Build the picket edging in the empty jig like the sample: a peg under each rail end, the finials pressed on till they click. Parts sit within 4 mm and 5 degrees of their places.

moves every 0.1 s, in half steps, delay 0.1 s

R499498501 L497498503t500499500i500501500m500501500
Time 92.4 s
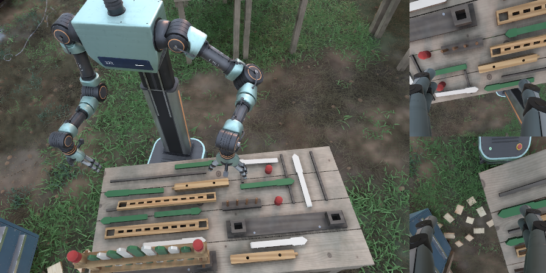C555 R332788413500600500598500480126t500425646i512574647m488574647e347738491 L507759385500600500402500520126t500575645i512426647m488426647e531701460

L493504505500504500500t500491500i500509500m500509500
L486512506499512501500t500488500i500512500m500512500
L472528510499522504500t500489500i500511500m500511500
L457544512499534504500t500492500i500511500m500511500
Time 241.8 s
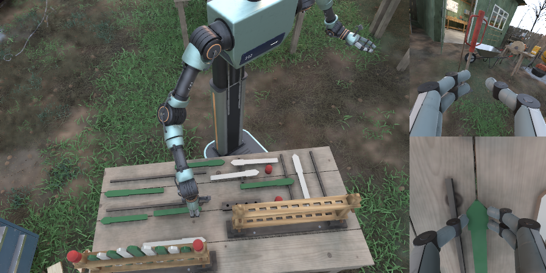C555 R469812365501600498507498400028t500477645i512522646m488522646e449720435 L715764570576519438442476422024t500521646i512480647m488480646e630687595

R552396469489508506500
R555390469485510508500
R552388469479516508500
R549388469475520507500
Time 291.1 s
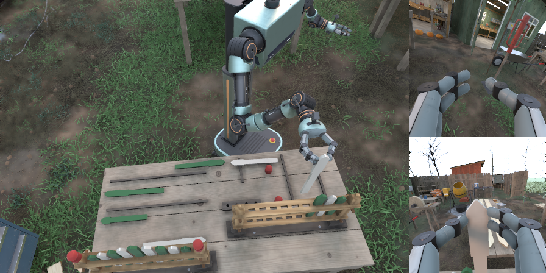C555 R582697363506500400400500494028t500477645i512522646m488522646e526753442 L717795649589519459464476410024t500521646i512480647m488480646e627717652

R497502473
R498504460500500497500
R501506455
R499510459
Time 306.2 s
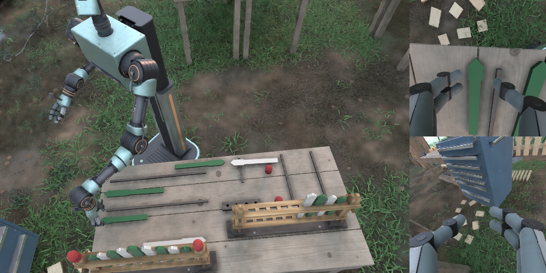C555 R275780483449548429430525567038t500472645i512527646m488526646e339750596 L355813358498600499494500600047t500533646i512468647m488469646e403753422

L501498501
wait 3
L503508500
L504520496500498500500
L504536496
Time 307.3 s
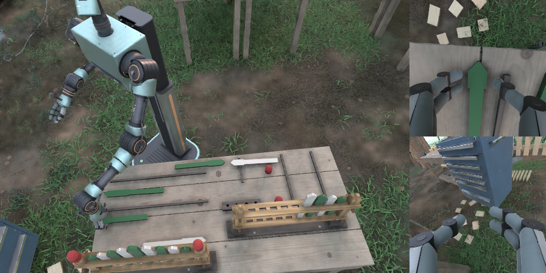C555 R275780483449548429430525567038t500472645i512527646m488526646e339750596 L356823357498600500493500600047t500533646i512468647m488469646e402751421

L501510501
L501504501
hold
hold
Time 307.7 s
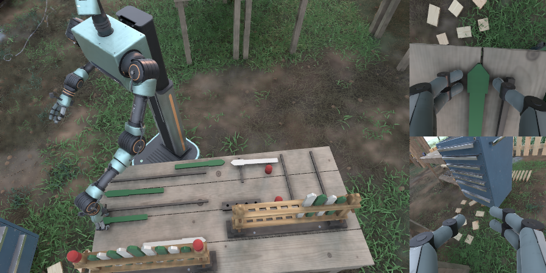C555 R275780483449548429430525567038t500472645i512527646m488526646e339750596 L356825357498600499493501600047t500533645i512468647m488469646e401751421

hold
Lt500492500i500509500m500508500
Lt500488500i500512500m500511500
Lt500488500m500511500
Lt500490498i500506499m500506499
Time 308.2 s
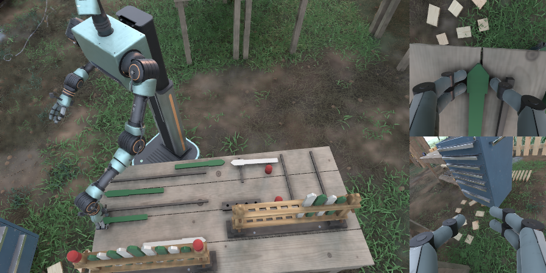C555 R275780483449548429430525567038t500472645i512527646m488526646e339750596 L355825357498600500493500600031t500526646i512477647m488477647e401751421

Lt500482494i500512496m500511497
Lt500476490i500517494m500517494
L503500500
L501494501t500476490i500518493m500518494
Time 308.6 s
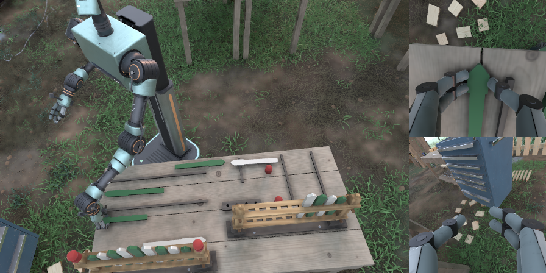C555 R275780483449548429430525567038t500472645i512527646m488526646e339750596 L355825357498600500493500600028t500524645i512478646m488478646e401751421

L501482501t500477491
L501468501
L499456499499500501500
L495442493496498504500
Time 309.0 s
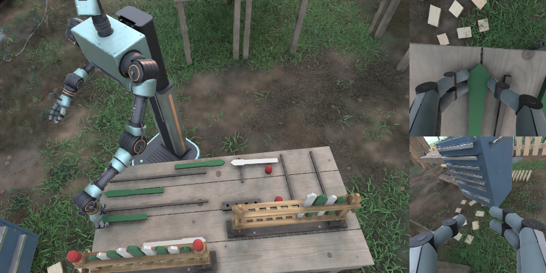C555 R275780483449548429430525567038t500472645i512527646m488526646e339750596 L355820357498600499493501600028t500523645i512479646m488478646e402752422

L486424482493496510500
L476404470491494516500
L468390463488494522500
L465384461487492523500
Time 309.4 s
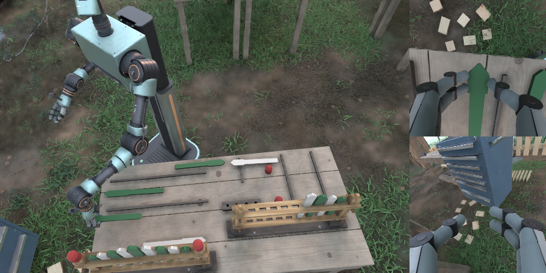C555 R275780483449548429430525567038t500472645i512527646m488526646e339750596 L350801351487599492489506599028t500523645i512479646m488478646e404751419

L467384465487492523500
L467382465487492526500
L470388468487492523500
L472392469488494522500
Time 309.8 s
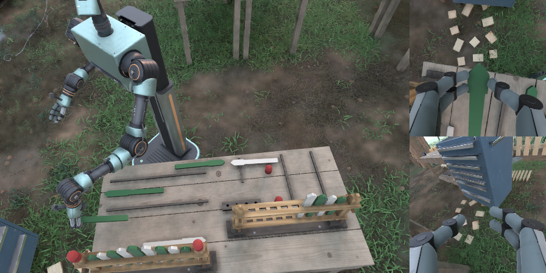C555 R275780483449548429430525567038t500472645i512527646m488526646e339750596 L343778343471594482481513597028t500523645i512479646m488478646e405747414

L473402476488494519500
L481420480491494516500
L488442486493496510500
L492458490496498507500
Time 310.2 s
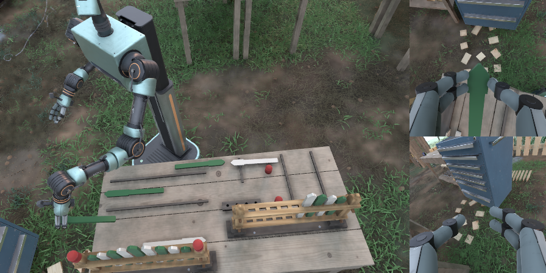C555 R275780483449548429430525567038t500472645i512527646m488526646e339750596 L338761338462589475476517596028t500523645i512479646m488478646e403743411

L496474496497498506500
hold
hold
hold
hold
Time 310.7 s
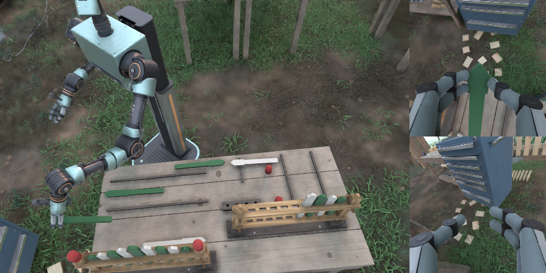C555 R275780483449548429430525567038t500472645i512527646m488526646e339750596 L337758337460588473474517595028t500523645i512479646m488478646e403742410

B500500502
B500500508
B500500518
L501498501 B500500528
B500501538
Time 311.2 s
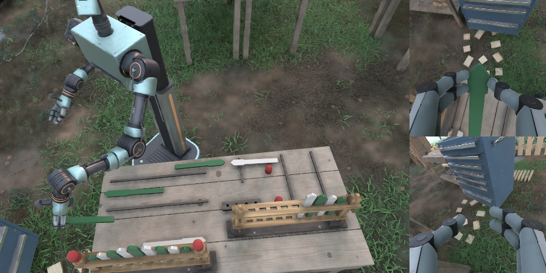C555 R276780479452548427428525564038t500472645i512527646m488526646e336750594 L343758336461588472471517594028t500523645i512479646m488478646e408742411

B500501547
B500500555
B500500562
B500501568
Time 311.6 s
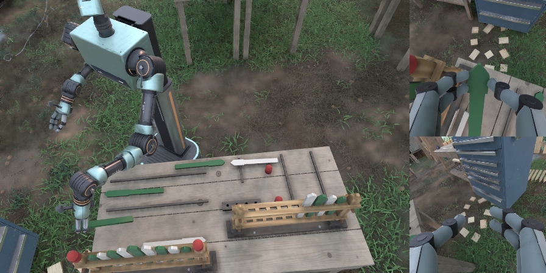C555 R283780462463548421419525553038t500472645i512527646m488526646e325750584 L370758330465588467458517589028t500523645i512479646m488478646e425742414

B500501573
B500500577
R501498501 B500500580
B500501583
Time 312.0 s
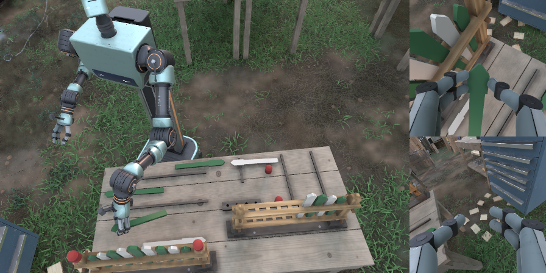C555 R298780440481548415410525535038t500472645i512527646m488526646e312750567 L411758330473588460440517578028t500523645i512479646m488478646e447742424

B500501584
B500501585
B500501582
B499501582
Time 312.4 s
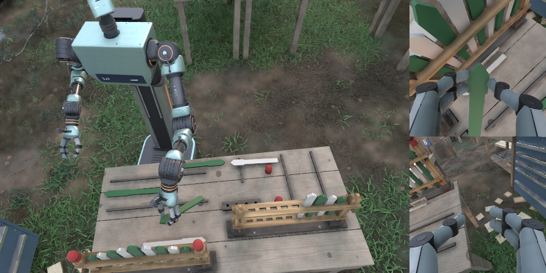C555 R317780422499548412404525515038t500472645i512527646m488526646e305750552 L451758338482588455425517563028t500523645i512479646m488478646e464742435

B499500577
B500500571
B500500565
B500501559
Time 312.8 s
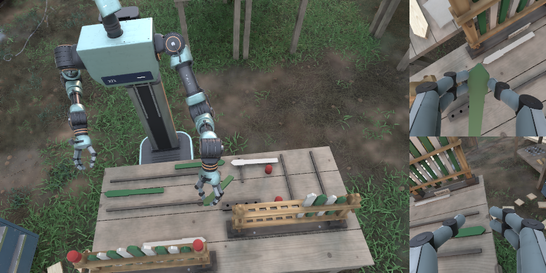C555 R344780406521548415404525490038t500472645i512527646m488526646e299750527 L494757359494587452411517543028t500523645i512479646m488478646e484742458

L499498501501500499500 B500501552
L500496503 B500500544
B500500534
B500500525
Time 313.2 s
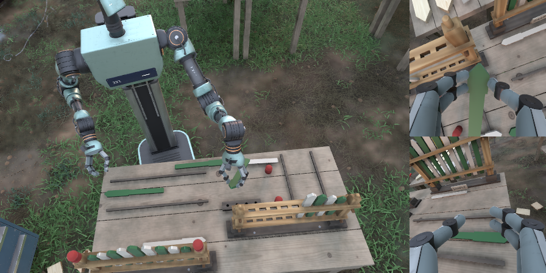C555 R361780400533548419406525477038t500472645i512527646m488526646e299750514 L516758375501588452406517530028t500523645i512479646m488478646e491742470

B500500514
hold
hold
L503488497493498502500 B500500500
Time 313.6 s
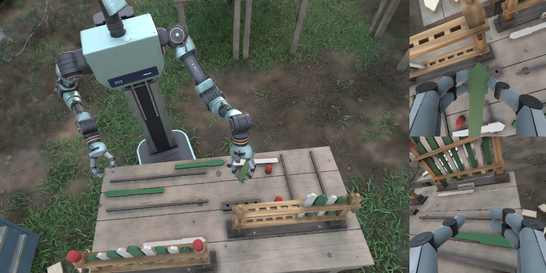C555 R365780399536548420407525473038t500472645i512527646m488526646e299750512 L522758379503588452405517526028t500523645i512479646m488478646e492742473

L510478492485496502500
L516462485472494504500
L523446478461490508500
L527428470447488511500
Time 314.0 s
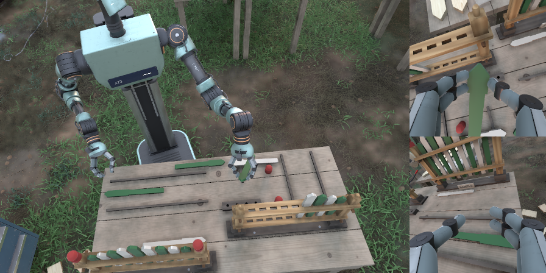C555 R365780399536548420407525473038t500472645i512527646m488526646e299750512 L524752376503580440404518520028t500523645i512479646m488478646e496743477

L525416466437486513500
L520406466430486515500
L514400470430486515500
L507398474433488515500
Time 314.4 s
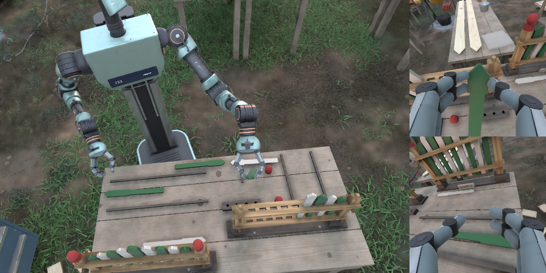C555 R365780399536548420407525473038t500472645i512527646m488526646e299750512 L529734368503546411401513503028t500523645i512479646m488478646e501745485

L502400480438490514500
L499416483447492511500
L501434484457494509500
L500462482473496506500
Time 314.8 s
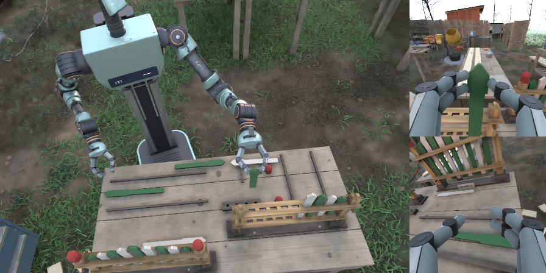C555 R365780399536548420407525473038t500472645i512527646m488526646e299750512 L530716364507512401400504494028t500523645i512479646m488478646e500746487

L502484483485498502500
L499496489
hold
Li500518494m500519493
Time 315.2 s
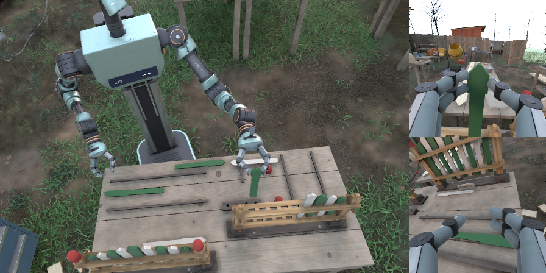C555 R365780399536548420407525473038t500472645i512527646m488526646e299750512 L530711360508498400400500492028t500523645i512479646m488478646e498747485

hold
hold
hold
hold
L499496501
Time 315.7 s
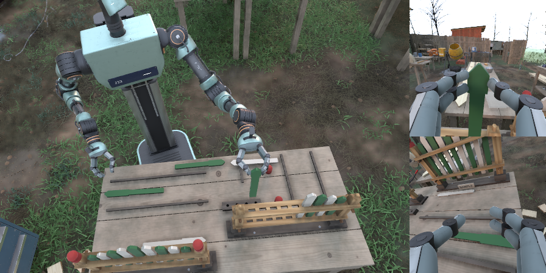C555 R365780399536548420407525473038t500472645i512527646m488526646e299750512 L530711360508498400400500492028t500523645i512479646m488478646e498747485

hold
hold
hold
L498500490
L497502476499500501500
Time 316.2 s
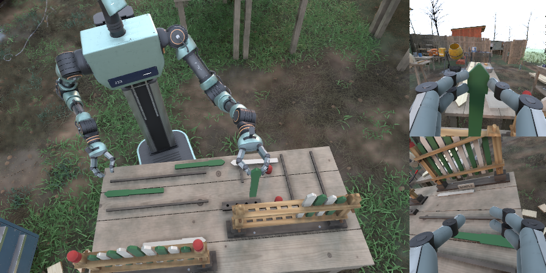C555 R365780399536548420407525473038t500472645i512527646m488526646e299750512 L530711360508498400400500492028t500523645i512479646m488478646e498746484

L495504461
L495508452
L495514458501498501500
L496518469
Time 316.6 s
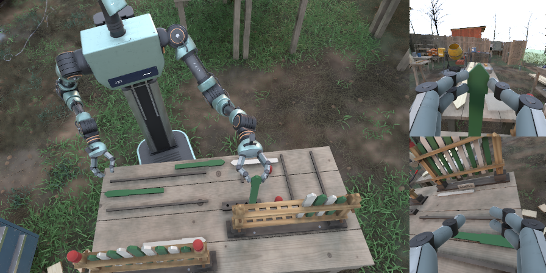C555 R365780399536548420407525473038t500472645i512527646m488526646e299750512 L529713351508498400400499492028t500523645i512479646m488478646e494744476

L496518486
L500518497
L500524503
L500530503
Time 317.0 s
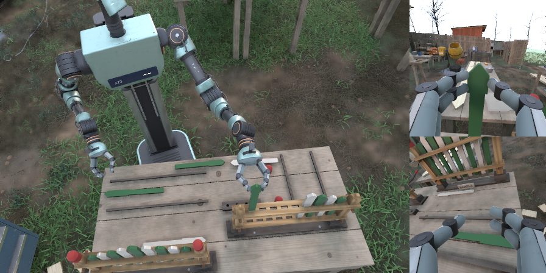C555 R365780399536548420407525473038t500472645i512527646m488526646e299750512 L529717348509498400400499491028t500523645i512479646m488478646e492744475

L499546501
L499560501
L497578503
L497588503
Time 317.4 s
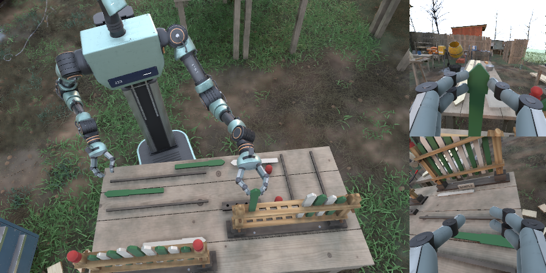C555 R365780399536548420407525473038t500472645i512527646m488526646e299750512 L529728348509499400400499491028t500523645i512479646m488478646e490746477

L499590501
L500578503
L500562503
L499542501
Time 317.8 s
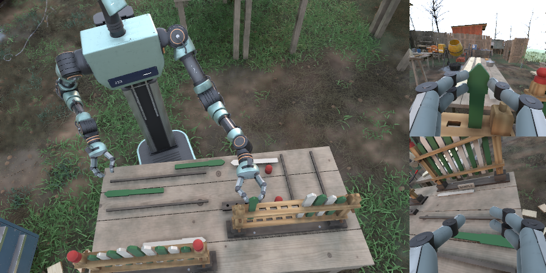C555 R365780399536548420407525473038t500472645i512527646m488526646e299750512 L529745348509499400400499491028t500523645i512479646m488478646e489748478

L499526501
L499518501
L499514501
L499510501
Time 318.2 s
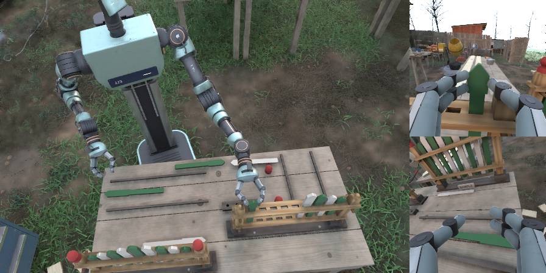C555 R365780399536548420407525473038t500472645i512527646m488526646e299750512 L529753348509499400400499491028t500523645i512479646m488478646e488748477

hold
hold
hold
L499498504
Lt500483494i500514496m500515495
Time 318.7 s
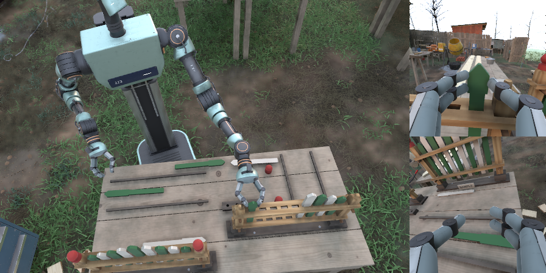C555 R365780399536548420407525473038t500472645i512527646m488526646e299750512 L529754348509499400400499491028t500523645i512479646m488478646e488748477

Lt500494499i500505499m500505499
Lt500501500i500499500m500499500
Lt500502500i500498500m500498500
Lt500502500i500497500m500497500
